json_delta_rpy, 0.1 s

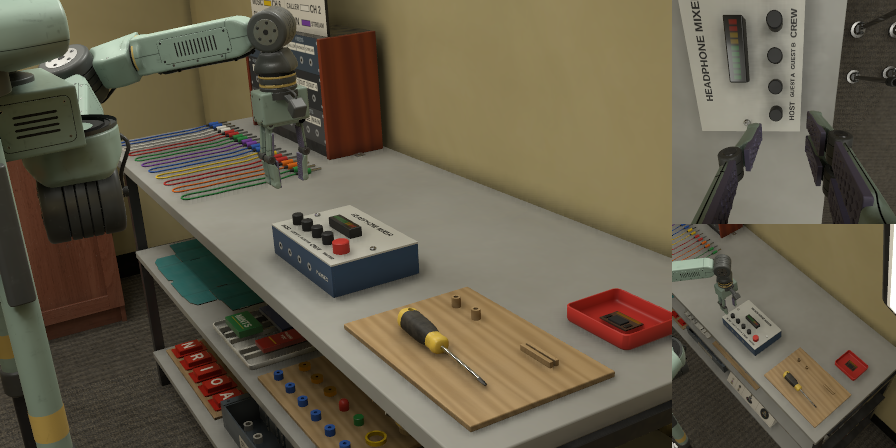R 602 114 159, 0 0 -100, -100 5 0, 44. Base. Camera -8 -1182 576, 44 83 -34, 86 -50 -8

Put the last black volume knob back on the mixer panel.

{"arm": {"position": {"x": -6.2, "y": -2.3, "z": 16.4}, "grip": 0.50}}
